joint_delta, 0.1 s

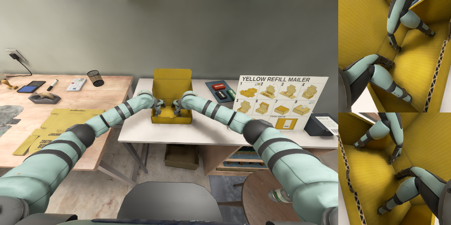R joints 59 26 -60 73 59 -63 49, 577 -32 18, 0 -1 -100, 89 46 0, 81, tips 13 -10 103, 18 89 104, 4 90 105. L joints 53 29 -51 77 59 -65 42, 578 70 20, 0 0 -100, -88 47 0, 81, tips 13 11 103, 18 -89 104, 3 -89 105. Torso joints 309. Base. Head 1 47. Camera 106 2 574, 64 2 -77, 2 -100 0

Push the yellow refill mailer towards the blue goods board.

R501498500493502503496499t500500500m500500500 L501498500494501503496499t500499500i500501500m500500500 B503500500
